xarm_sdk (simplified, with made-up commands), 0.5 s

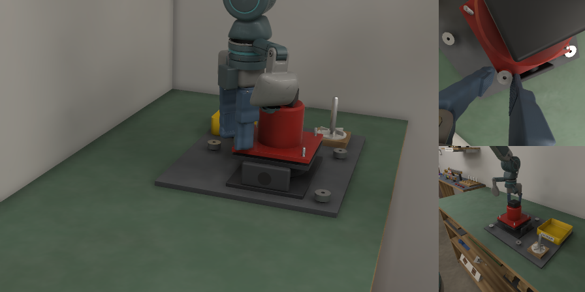R 608 186 89, 0 0 -100, -90 44 0, 34. Camera 40 1086 488, 53 -77 -36, -82 -58 4
arm.set_servo_cartesian([608.2, 186.0, 89.0, 179.9, 0.1, -116.1])
arm.set_gripper_position(322)

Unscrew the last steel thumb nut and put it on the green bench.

arm.set_servo_cartesian([621.8, 187.5, 89.0, 180.0, 0.0, -159.1])
arm.set_gripper_position(1)
